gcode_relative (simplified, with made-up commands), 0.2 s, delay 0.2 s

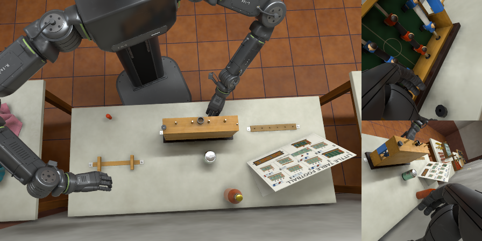R 504 -321 995, 34 -1 -94, 2 100 0, 50, tips 12 8 104, 18 70 106, 4 71 106, -11 71 102, -23 73 92. L 349 210 714, 0 0 -100, -65 76 0, 48, tips 13 -9 105, 18 -70 105, 3 -70 105, -11 -70 102, -23 -72 92. Base. Camera 597 -49 1946, -20 8 -98, 39 92 0

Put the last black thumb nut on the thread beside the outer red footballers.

T1 G91 G1 X0.0 Y0.0 Z0.0 A0.0 B0.0 C0.0 S49.8
T2 G91 G1 X2.1 Y-0.8 Z-20.4 A0.0 B0.0 C0.0 S38.6
T2 M100 (thumb) 0.0 -4.8 0.0
T2 M100 (index) 0.0 4.8 0.0
T2 M100 (middle) -0.8 5.4 0.2
T2 M100 (ring) 0.0 4.8 0.0
T2 M100 (little) 0.0 4.1 0.0
